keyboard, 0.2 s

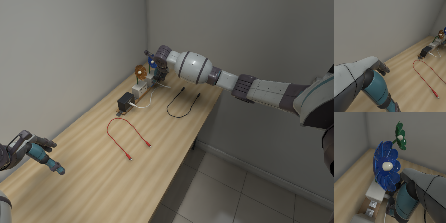R -38 750 972, -36 93 -12, 50 30 81, 0, tips 23 43 133, 27 67 136, 9 56 78. L -370 615 353, 45 88 13, 61 -20 -77, 119, tips 22 14 152, 30 -130 154, 6 -130 154. Base. Camera 795, 3 72 69, 100 -4 0

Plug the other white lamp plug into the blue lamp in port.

R> a1 w1
